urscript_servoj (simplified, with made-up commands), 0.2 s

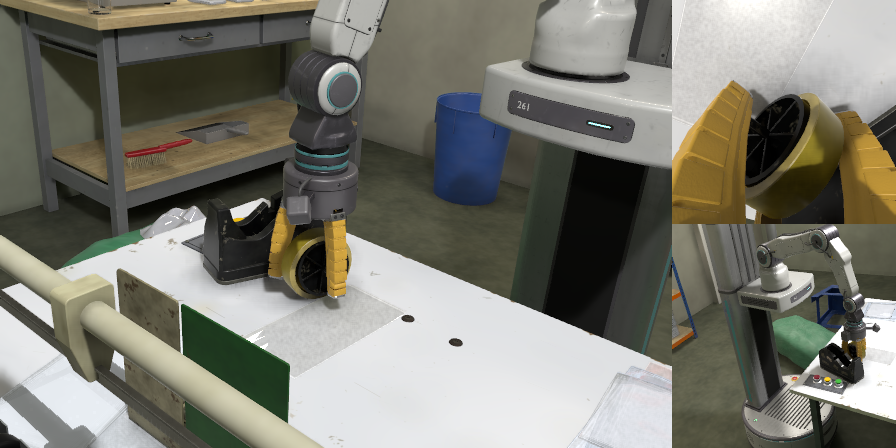R joints 10 68 93 20 125, 499 -80 785, 0 0 -100, 70 -71 0, 73. Torso joints 573. Camera 1055 465 1212, -67 -62 -41, -70 71 5
servoj([0.1820, 1.1786, 1.6206, 0.3450, 2.1810])
rq_move(71)
set_torso([0.573])

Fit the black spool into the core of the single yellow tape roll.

servoj([0.1811, 1.1794, 1.6188, 0.3462, 2.1820])
rq_move(97)
